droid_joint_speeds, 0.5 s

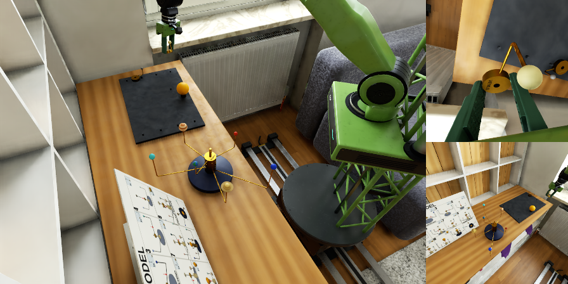R joints 17 49 91 16 38 -8, 926 -220 99, 10 15 -98, 36 92 18, 37. Torso joints 636. Base. Camera 443 872 786, 15 -64 -75, -97 -24 1

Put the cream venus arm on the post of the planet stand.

[-0.08, -0.17, 0.14, -0.03, 0.03, -0.62, 0.73, 0.000, 0.000, 0.000, 0.000]
